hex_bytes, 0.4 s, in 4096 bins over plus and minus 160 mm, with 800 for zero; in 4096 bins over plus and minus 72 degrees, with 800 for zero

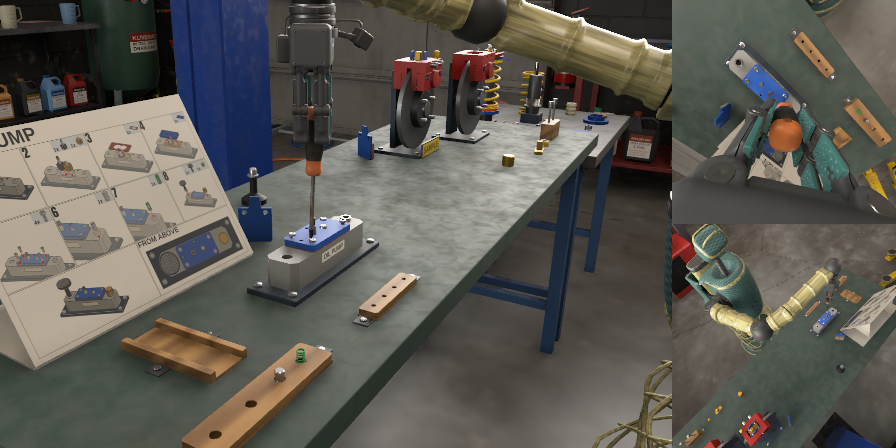R -33 206 935, 0 100 0, -6 0 -100, 31. Camera 453, 0 36 93, 100 0 0

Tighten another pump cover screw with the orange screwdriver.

7FE7FC7FD7F98036A9CB9
